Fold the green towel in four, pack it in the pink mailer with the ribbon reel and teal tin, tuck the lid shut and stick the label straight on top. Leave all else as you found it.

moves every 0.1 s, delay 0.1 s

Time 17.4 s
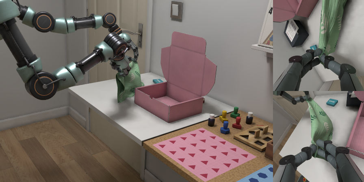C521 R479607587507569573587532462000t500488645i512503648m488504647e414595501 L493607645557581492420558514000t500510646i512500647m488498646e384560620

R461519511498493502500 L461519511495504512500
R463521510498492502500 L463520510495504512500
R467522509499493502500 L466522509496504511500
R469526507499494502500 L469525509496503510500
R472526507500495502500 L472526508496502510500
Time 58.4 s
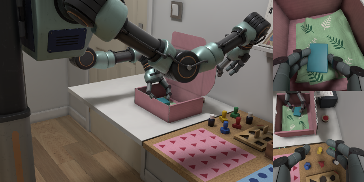C521 R584589540481584551586488551040t500470646i512528646m488528647e528565474 L528636581536577448410513458037t500528645i512476646m488471646e439586569

L498494500501500500500t500502500i500497500m500498500
L497485501t500503500i500496500m500497500
L496476502t500504500i500495500m500496500
L494470503501499502500t500509500i500489500m500492500
L492469504503498505500m500494500
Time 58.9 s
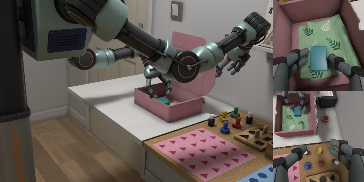C521 R584589540481584551585488551050t500466646i512533646m488533647e528565474 L526628582535579449410513457048t500533645i512470646m488466647e438587569

L491476507506498509500t500506501
L491487511508498513500i500496500
L494500515508497513500
L497509515507498510500
L498512510504499505500
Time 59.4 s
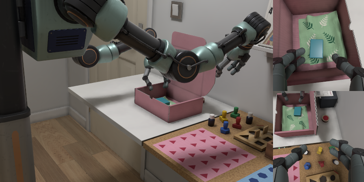C521 R584589540481584551586488551050t500466646i512533646m488533647e528565474 L523624588521589460411501454059t500539646i512462646m488462647e443583569

L498509504
L498505501
hold
hold
hold
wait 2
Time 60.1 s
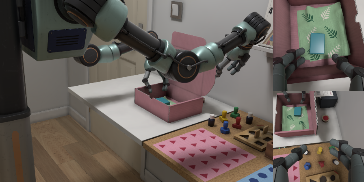C521 R584589540481584551585488551050t500466646i512533646m488533647e528565474 L523626589520590461411500454060t500539646i512462646m488462647e443583570

R498498501
hold
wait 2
L498499501
L497499503
L494499506
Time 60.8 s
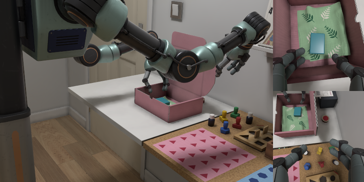C521 R584589540481584551585488551050t500466646i512533646m488533647e528565475 L523626590520590461411500454060t500539646i512462646m488462647e443583570

L491499511
L487499517
L484499522
L480499528
L478499531
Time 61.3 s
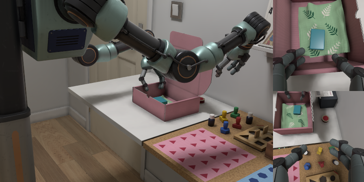C521 R584589540481584551585488551050t500466646i512533646m488533647e528565474 L517626597520590461411500454059t500539646i512462646m488462647e438584577

L478499532
L478499532
L477499533
L477499533
L477499532
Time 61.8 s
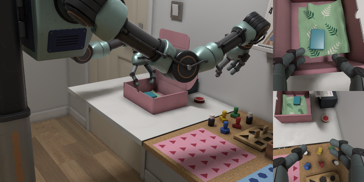C521 R584589540481584551585488551050t500466646i512533646m488533647e528565474 L506626612520590461411500454059t500539646i512462646m488462647e432583586

L478499532
L481499528
L484499523
L488499516
L491499510
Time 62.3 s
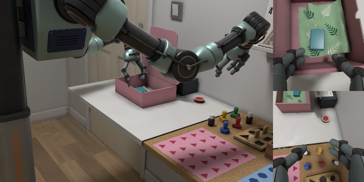C521 R584589540481584551585488551050t500466646i512533646m488533647e528565474 L495626629520590461411500454059t500539646i512462646m488462647e425579597

hold
L498499502
hold
hold
L499499499t500501499
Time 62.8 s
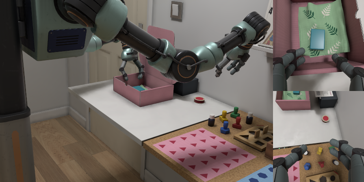C521 R584589540481584551585488551050t500466646i512533646m488533647e528565474 L494626630520590461411500454060t500539646i512462646m488462647e425579597

Rt500494500i500506500m500506500 L499498498t500494500i500506500m500506500
Rt500486500i500514500m500514500 L500495498t500488500i500512500m500512500
R499499499t500484500i500516500m500516500 L501490497m500512500
R500500499500501500500 L501481495t500495499i500504499m500504499
R503504498500504500500 L499472494499498499500t500499500i500501500m500501500
R509514497501511500500i500503500 L496465495499495495500t500497500i500501500m500502500
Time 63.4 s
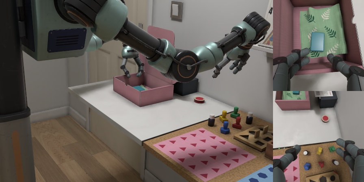C521 R585590540482584551587489549082t500450646i512549646m488549647e528566474 L494620629521590461412501453040t500529645i512472646m488472646e424579598

R517525496502519500500 L492463495499492491500t500490498i500507499m500508499
R524537495504528500500m500501500 L489462495501490485500t500499500i500500501m500501500
R529543494505534500500 L490460494503490481500t500498500i500502500m500502500
R528542493506533500500 L492458493506492481500t500503501m500499501
R525537494506529499500 L494457494506495483500i500501500
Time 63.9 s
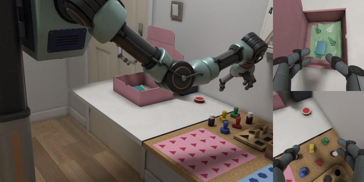C521 R598608539508580559599488503084t500449646i512550647m488550647e523574468 L491599627549583472423525441033t500525645i512474646m488475646e402581601

R517526496504520499500 L496466496505498488500
R509515498502512499500 L498477498503499493500t500501500
R504506499501506500500 L499489499
R500501499
hold
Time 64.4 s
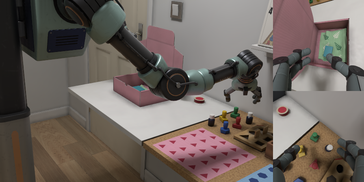C521 R603616538520578559598488482084t500449646i512550647m488550647e521577466 L491589626559578477428537441034t500526645i512475646m488475647e394579604

hold
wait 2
B501505500
B502516499
B503531498
L497500504 B505545497
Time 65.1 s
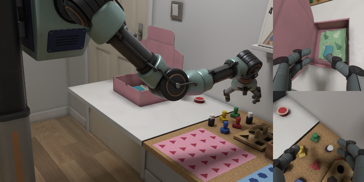C521 R602616540520578560598489482084t500449646i512550647m488550647e518577471 L490589628558578477428537441034t500526645i512475646m488475647e391579609

B506555497
B507562497
B507563496
B507559496
B506553497
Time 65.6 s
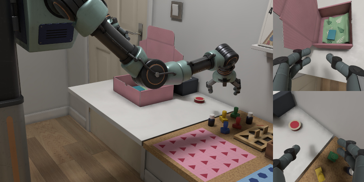C521 R587616566521578559597488481084t500449646i512550647m488550647e503577497 L476589655558578476427537442034t500526645i512475646m488475647e378578637

B505545498
B504533498
B502518499
hold
hold
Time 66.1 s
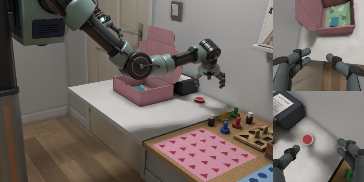C521 R579615581522578558597488480084t500449646i512550647m488550647e496577510 L468590671558577475427537442034t500526645i512475646m488475647e372579650

hold
hold
hold
hold
hold
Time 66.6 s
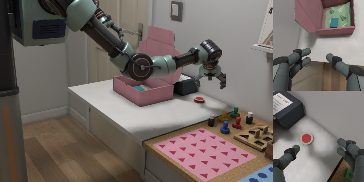C521 R580616579522578559597488480084t500449646i512550647m488550647e496577509 L469589669558578476427537442034t500526645i512475646m488475647e372578650

hold
hold
hold
R496504505
R492510512501501501500
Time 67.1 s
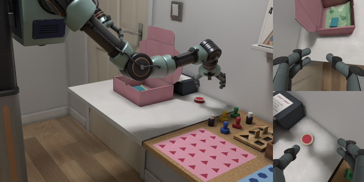C521 R580616579522578559597488480084t500449646i512550647m488550647e496577510 L469589669558578476427537443034t500526645i512475646m488475647e372578650

R486518521
R483522526500501500500
R484520524499500499500
R488513517
R493506508500499499500
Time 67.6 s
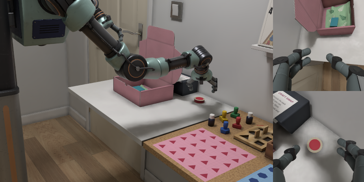C521 R573625590522578558597488479084t500449646i512550647m488550647e490580517 L469589670558578476427537442034t500526645i512475646m488475647e372578650

hold
hold
hold
hold
hold
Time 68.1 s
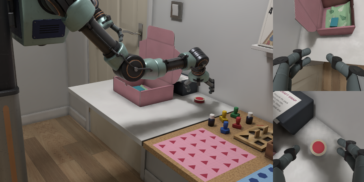C521 R572627592522578559597488480084t500449646i512550647m488550647e490580517 L469589670558578476427537442034t500526645i512475646m488475647e372578650

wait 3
R501509503t500509500i500491500m500492500
R503520506t500512500i500488500m500488500
R503524508i500488500m500488500
R503520506t500507500i500488500m500488500
R501515504t500505500i500488500m500488500
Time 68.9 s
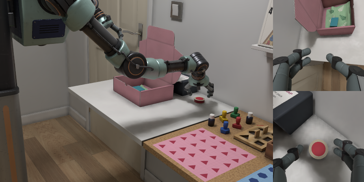C521 R573635594522578559597488480062t500460646i512539647m488539647e492577521 L469589670558578476427537442034t500526645i512475646m488475647e372578650

R500510501t500511500i500488500m500488500
R499505500t500512500i500488500m500488500
R499502499t500512500i500495500m500495500
Rt500499500i500495500m500500499
Rt500505498i500498499m500494498
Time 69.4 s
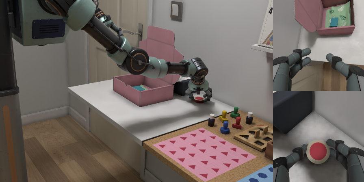C521 R574638595522578559597488480041t500469646i512525647m488530648e493575522 L469589670558578476427537443034t500526645i512475646m488475647e372578650

Rt500511497i500494498m500487497
Rt500516495i500491497m500484496
hold
Rt500515496i500494498m500483496
hold
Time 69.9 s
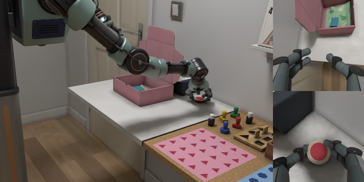C521 R574638595522578559597488480036t500471645i512519645m488530647e493575522 L469589670558578476427537442034t500526645i512475646m488475647e372579650

hold
R498496498
R498490496
R499482489499499499500t500512498i500496499m500484497
R501475480498498499500t500509498i500498499m500486497
R500472470497496499500
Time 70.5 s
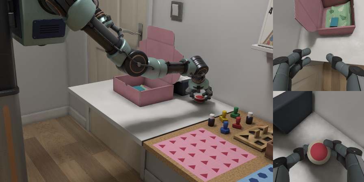C521 R574634593522578558597487481036t500471645i512519645m488530647e491578518 L469589670558578476427537442034t500526645i512475646m488475647e372578650

R498471463496493499500t500510497i500497499
R490472463495491500500
R482472468495489501500t500512497i500496499m500484496
R471471476496486502500t500514497i500495499m500483496
R462470483497484503500t500514496i500494498
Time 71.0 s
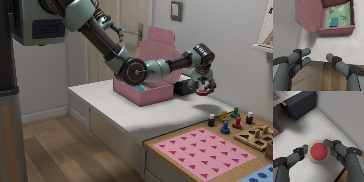C521 R569619576514583554599485496036t500471645i512519645m488530647e491583505 L469589669558578476427537443034t500526645i512475646m488475647e372578650

R453473490498482503500m500482496
R447475495498481504500
R443479500499480505500
R443483505500480505500
R445489510502480505500
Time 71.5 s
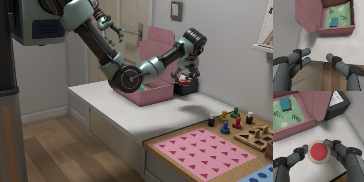C521 R543607571492585552595491528036t500471645i512519645m488530647e485587501 L469589669558578476427537443034t500526645i512475646m488475647e372579650

R447494516503480504500
R455501523504481503500
R465508529505483503500
R474517536506485502500t500509498i500497499m500486497
R481524540506487500500
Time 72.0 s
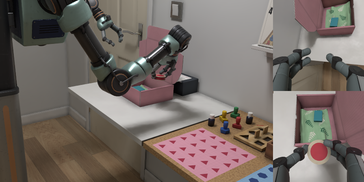C521 R521607580472581551583493555036t500471645i512519645m488530647e477591509 L469589670558578476427537443034t500526645i512475646m488475647e372579650

R487531539505490499500
R490536535504492498500t500511497i500496498m500484496
R493539525502495498500t500513497i500495498m500483496
R495539515t500514496i500494497m500482495
R496534507i500494498
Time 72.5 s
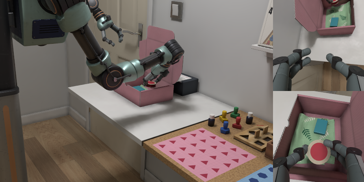C521 R513625599464578551572488568036t500471645i512519645m488530647e470590524 L469589670558578476427537442034t500526645i512475646m488475647e372579650

R497527503
R498517501t500512497i500496498m500484496
R499509500t500509498i500497499m500486497
hold
hold
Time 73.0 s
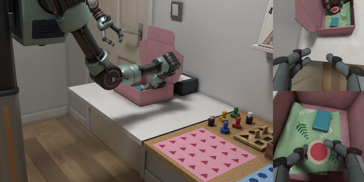C521 R512636601464578552572488568036t500471645i512519645m488529647e469590524 L469589670558578476427537442034t500526645i512475646m488475647e372579650

hold
Rt500509498i500498499m500488497
Rt500504499i500499499m500494499
Rt500499500i500501500m500501500
Rt500498500i500502500m500502500
Rt500497500i500503500m500503500
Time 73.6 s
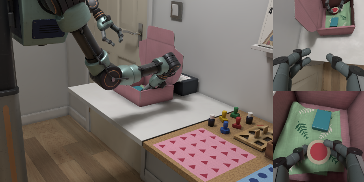C521 R513636601464578552572488568039t500469645i512519645m488531647e469590524 L469589670558578476427537442034t500526645i512475646m488475647e372579650

Rt500496500i500505500m500503500
Rt500491500i500515501m500508500
Ri500517502
Ri500515502
hold
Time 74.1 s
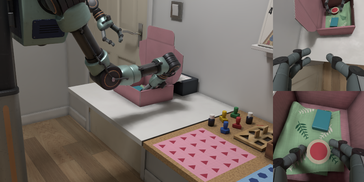C521 R513636601464578552572488568060t500460645i512536647m488539647e469590524 L469589670558578476427537442034t500526645i512475646m488475647e372579650

Ri500504500
hold
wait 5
R500497499
R500495498
R500488497
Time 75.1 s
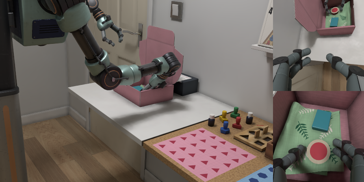C521 R513636601464578552572488568063t500459645i512540647m488540647e469590524 L469589670558578476427537442034t500526645i512475646m488475647e372579650

R501480496
R501472496
R502467495
R502470496
R501478496500499500500
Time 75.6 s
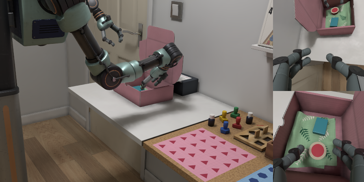C521 R514622599465578552572488568063t500459645i512540647m488540647e470590524 L469589670558578476427537442034t500526645i512475646m488475647e372579650

R500489498
R500495498
hold
hold
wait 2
R500496492501499501500t500506500i500494500m500494500 L502499498499500500500
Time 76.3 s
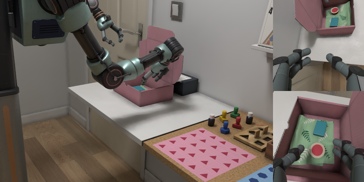C521 R514619599464578551572488569063t500459645i512540647m488540647e471590524 L469589670558578476427537442034t500526645i512475646m488475647e372579650

R502491482501499503500t500512500i500488500m500488500 L506499498498501501500
R507485467501499504500t500512500i500488500m500488500 L513499497497501502500
R513480456501499503500t500501500i500499500m500499500 L519499497497500503500
R522476450500502501500t500505499i500496499m500496499 L523499496496500504500
R529474452498505498500t500503500i500496500m500496500 L524499496496500505500
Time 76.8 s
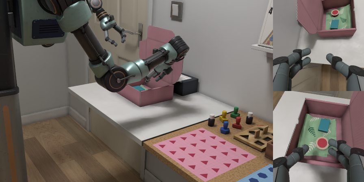C521 R518613585460576552571490569045t500469645i512531647m488531647e478590510 L475589669556578471425532441034t500526645i512475646m488475647e385580648

R538472460497509495500t500505499i500495499m500495499 L524499496496500506500
R544472471496511493500t500509498i500492499m500492498 L524499496496499506500
R549471484496512494500t500502500i500498500m500498500 L523499497497499507500
R549472495496512495500t500503500i500497500m500497500 L522500498498499507500
R544473507497510497500t500497502i500501501m500501501 L520499498498500506500
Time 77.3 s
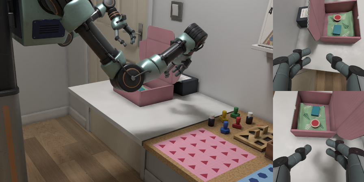C521 R541599570477582553582487556031t500476644i512524646m488524646e493581502 L488589668547581466423519439034t500526645i512475646m488475647e405576644

R535477515498508499500t500498501 L516499498499500505500
R522483516498505500500 L510499498500500504500
R511488512m500501500 L505499499
R503493506499501500500
R500497501 L500498500500500500500
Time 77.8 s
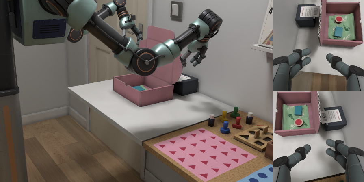C521 R555590576483584552587488549034t500474646i512525647m488524646e500572511 L495590668541584464422512439034t500526645i512475646m488475647e413572643

hold
L499499499
hold
hold
hold
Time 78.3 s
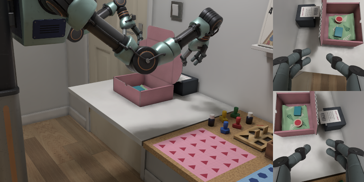C521 R555590577483584551587488548034t500474646i512525647m488525646e500572511 L495590668541584464422512439034t500526645i512475646m488475647e413572643

hold
R495496506500500499500t500505500i500495500m500495500 L503497493502500500500t500495500i500504500m500506500
R490494515500500497500 L508494486503499500500
R484492524499500497500t500505500i500495500 L513493476503499499500i500504500m500506500
R480492528499501497500t500505500i500495500m500495500 L516493471503499499500t500496500i500504500m500506499
R482493526t500505500i500495500m500496500 L515494473t500496500i500504500m500506499
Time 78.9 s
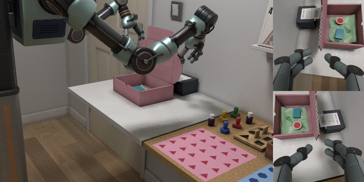C521 R551588584486585551586486548024t500479645i512520647m488520646e497574518 L499588661542585467422514438024t500521645i512479646m488481647e418574636

R485496520t500505500i500495500m500495500 L512495479t500496500i500504500m500505500
R492497510t500505500i500495500m500495500 L506497489t500496500i500504500m500504500
Rt500505500i500495500m500495500 Lt500496500i500504500m500504500
R499499500t500505500i500495500m500495500 L499499499t500496500i500504500m500505500
Rt500505500i500495500m500495500 Lt500496500i500504500m500505500
